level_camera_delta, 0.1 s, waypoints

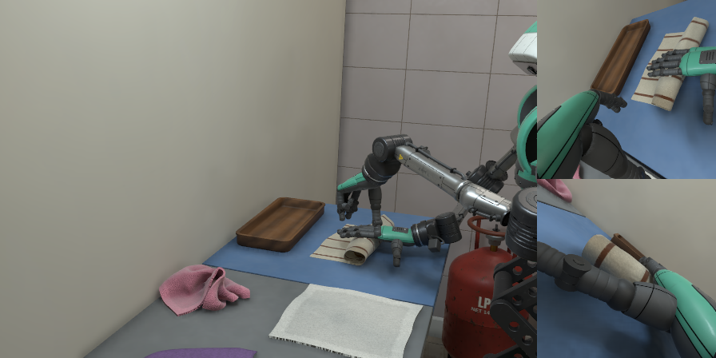R 274 610 1420, -49 86 16, -82 -51 24, 96, tips 123 8 35, 26 144 96, 4 153 102, -18 145 98, -39 124 84. L 216 439 1242, 0 100 0, 48 0 -88, 96, tips 15 12 123, 23 -106 124, 7 -106 125, -10 -40 66, -21 -39 59. Base. Camera 584, 0 26 96, 100 -2 0

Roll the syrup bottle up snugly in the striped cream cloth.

R463504518498500498500t500500500i500499501m500499501r500500500l500498502 L500501501500500499500t500500500i500500500m500500500r500500499l500500500 B501500500
